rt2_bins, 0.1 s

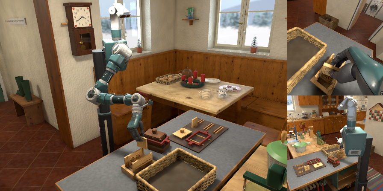R 62 -596 975, 25 -28 -93, -77 -64 -2, 6, tips 14 36 124, 24 57 125, 6 57 126, -10 43 56, -22 42 51. Base. Camera -170 -1648 1632, 22 91 -35, 97 -25 -4

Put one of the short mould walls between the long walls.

0 113 118 127 127 129 118 255 128 128 128 128 128 128 128 128 128 128 128 128 128 128 128 128 128 128
